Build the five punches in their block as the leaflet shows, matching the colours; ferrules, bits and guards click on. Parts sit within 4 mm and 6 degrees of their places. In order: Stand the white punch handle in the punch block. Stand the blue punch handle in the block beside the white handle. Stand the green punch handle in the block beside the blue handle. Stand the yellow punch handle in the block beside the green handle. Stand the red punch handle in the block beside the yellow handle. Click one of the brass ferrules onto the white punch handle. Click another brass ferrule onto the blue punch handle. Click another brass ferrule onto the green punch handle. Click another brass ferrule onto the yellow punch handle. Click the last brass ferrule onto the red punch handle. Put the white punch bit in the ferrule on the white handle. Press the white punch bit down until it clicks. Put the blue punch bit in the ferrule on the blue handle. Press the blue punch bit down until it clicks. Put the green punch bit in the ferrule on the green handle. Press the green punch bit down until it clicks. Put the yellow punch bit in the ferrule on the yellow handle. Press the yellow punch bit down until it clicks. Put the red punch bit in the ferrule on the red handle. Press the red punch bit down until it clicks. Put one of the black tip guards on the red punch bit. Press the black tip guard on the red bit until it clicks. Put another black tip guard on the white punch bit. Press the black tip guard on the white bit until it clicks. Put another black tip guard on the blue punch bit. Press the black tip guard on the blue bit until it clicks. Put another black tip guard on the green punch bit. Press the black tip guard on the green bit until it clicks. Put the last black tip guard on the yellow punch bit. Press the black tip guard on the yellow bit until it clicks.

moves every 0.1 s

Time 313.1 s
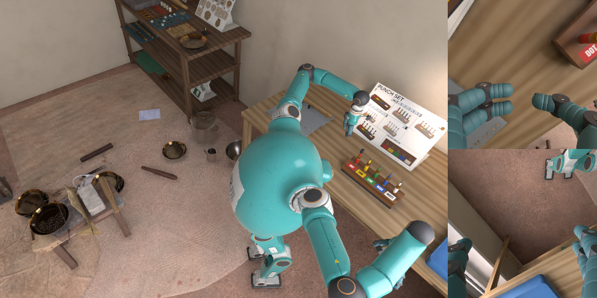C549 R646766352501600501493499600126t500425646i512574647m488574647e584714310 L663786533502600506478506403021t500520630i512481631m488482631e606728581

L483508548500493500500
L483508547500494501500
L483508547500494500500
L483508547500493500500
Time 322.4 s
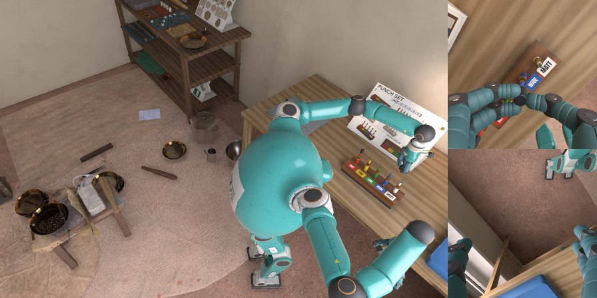C549 R646766352501600501493499600126t500425646i512574647m488574647e584714310 L706775460507600505467507406003t500512629i512490631m488492630e655729515

L512516477500503499500
L506516489
L502511497
L500506501
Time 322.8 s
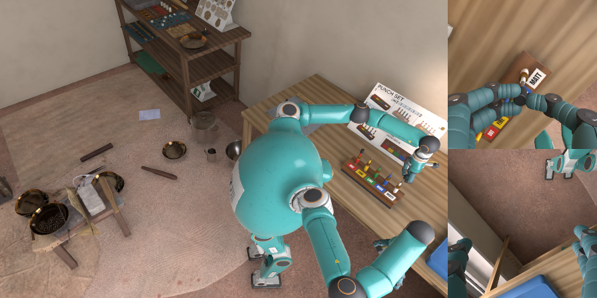C549 R646766352500600501493499600126t500425646i512574647m488574647e584714310 L709782454507600505464508407003t500512629i512490631m488492630e656732507

hold
hold
hold
L500501500
L501503500499500500500
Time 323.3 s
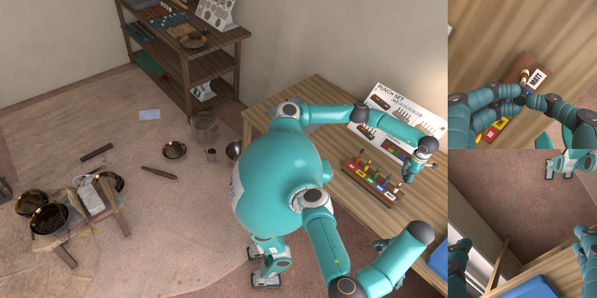C549 R646766352501600501493499600126t500425646i512574647m488574647e584714310 L709782454508600505464508407003t500512629i512490631m488492630e656732508

L501505500
L500506500
L500506500
L500506500
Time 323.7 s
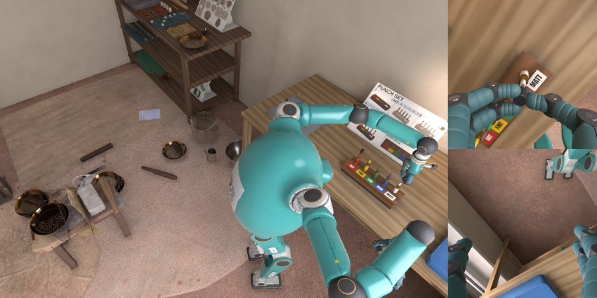C549 R646766352501600501493499600126t500425646i512574647m488574647e584714310 L709785454508600504464507407003t500512629i512490631m488492630e656734508

L500506500
L500505500
L500505500
L500506500
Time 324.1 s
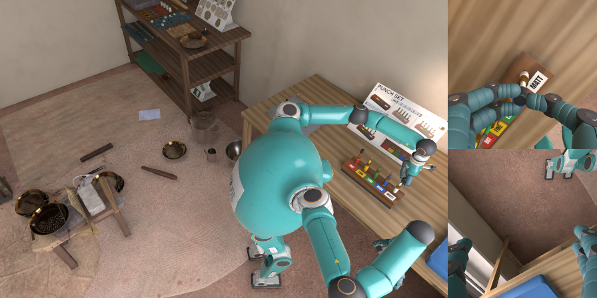C549 R646766352501600501493499600126t500425646i512574647m488574647e584714310 L709787454508600504464507407003t500512629i512490631m488492630e656735508

L500506500
L500506500
L500506500
L500500500
